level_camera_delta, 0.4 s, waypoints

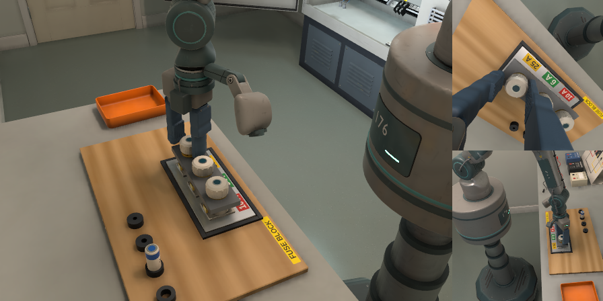R -53 489 661, 0 100 0, 77 0 -64, 43. Camera 566, 0 60 80, 100 0 0

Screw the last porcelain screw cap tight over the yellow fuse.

R505500518500397500500
